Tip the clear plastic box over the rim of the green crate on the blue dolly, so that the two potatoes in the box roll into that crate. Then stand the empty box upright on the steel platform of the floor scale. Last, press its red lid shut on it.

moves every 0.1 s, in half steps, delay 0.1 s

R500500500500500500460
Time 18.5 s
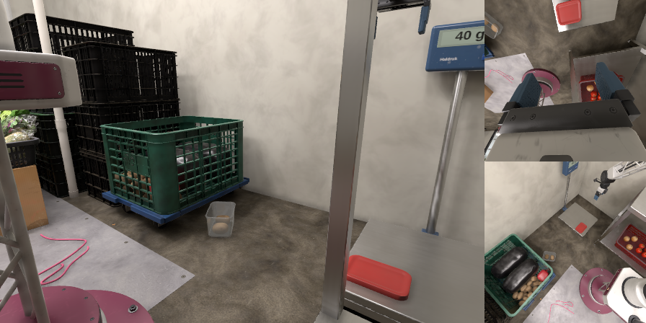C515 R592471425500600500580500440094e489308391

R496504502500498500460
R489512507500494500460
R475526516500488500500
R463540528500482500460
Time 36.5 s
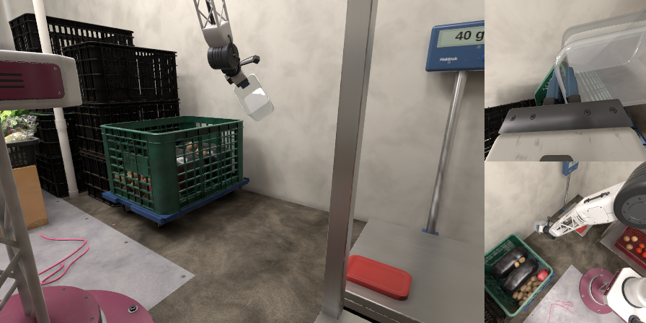C515 R505499557543553573537563432007e445334456

R580552432462496500500
R580554432462494502500
R578556432464494504500
R576558432464492504500
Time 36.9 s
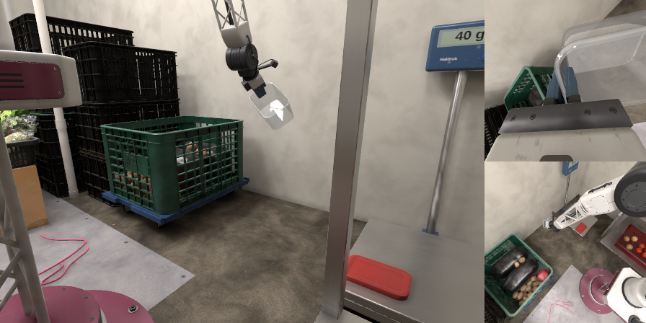C515 R522509542541571557540542419007e457337453

R574560434464492506500
R574560434467490507500
R572562433469490509500
R572564435469488511500e561550486
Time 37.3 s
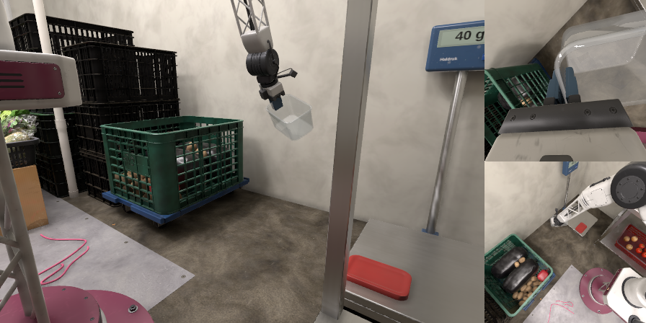C515 R538522528534585540544523413007e470343451

R572564435469488515500e561556486
R572566435472488517500
R570566435474486517500
R568568437474486517500
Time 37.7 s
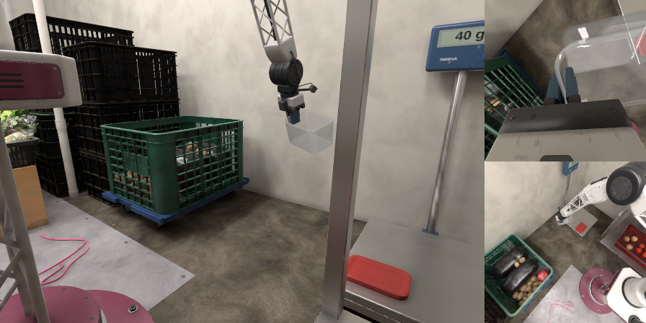C515 R553536515522595522550509414007e483354448

R566570437476486518500
R566570439480486518500
R565572441482486518500
R565570443487486511500
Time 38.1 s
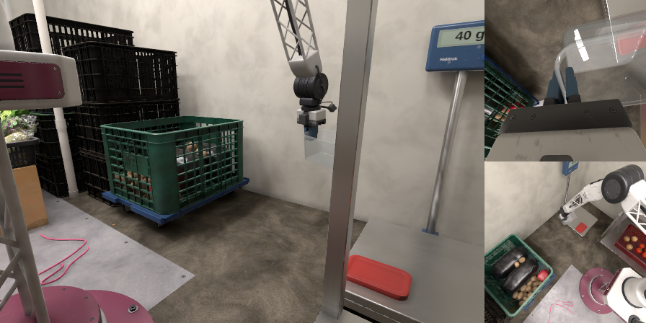C515 R569553500505600506559501419007e502373445

R565572443491486507500
R565574445496486502500
R567576447498486500500
R563578448500486500500
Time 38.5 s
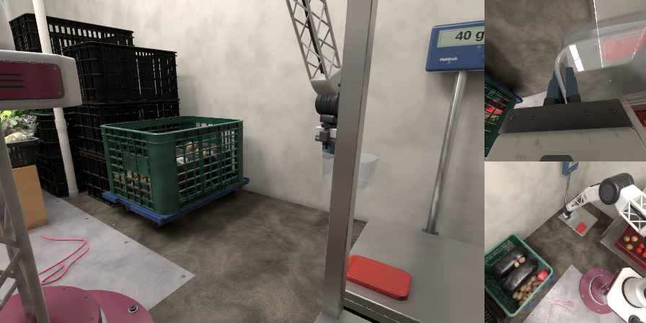C515 R581566490500600501566501425007e511385442

R563578450500486498500
R563578450500486498500
R561580450500486498500
R559584450500486498500
